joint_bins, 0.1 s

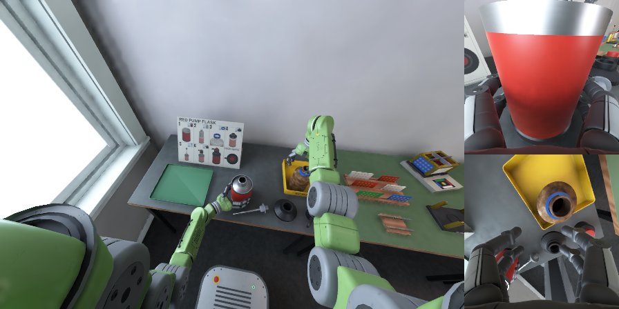R joints 5 28 52 21 135 127 -111, 634 -248 221, -1 1 -100, -50 -87 0, 64, tips 18 -40 147, 18 40 147, -18 39 147, -18 -39 146. L joints 1 -7 4 66 120 -55 -15, 526 29 57, 71 -69 -13, -70 -71 0, 103, tips 18 61 147, 18 -59 147, -18 -58 147, -18 60 147. Torso joints 768. Base. Camera 111 12 852, 65 11 -75, 16 -99 0

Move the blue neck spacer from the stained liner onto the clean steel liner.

133 139 115 125 132 121 127 128 128 128 128 128 128 128 128 128 128 128 128 128 128 128 128 128 128 128 128 178 128 128 128 128 128 128 128 128 128 128 128 128 128 128 128 128
